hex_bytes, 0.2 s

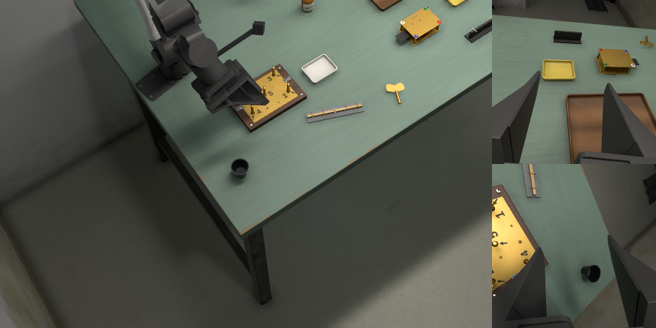R -54 1219 771, 59 70 -41, 21 -62 -76, 75. L 356 1237 1208, 38 34 -86, -92 3 -39, 75. Camera 1352, -6 89 45, 100 7 0

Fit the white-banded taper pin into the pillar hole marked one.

9458139159837A74DB000800800800800800800000
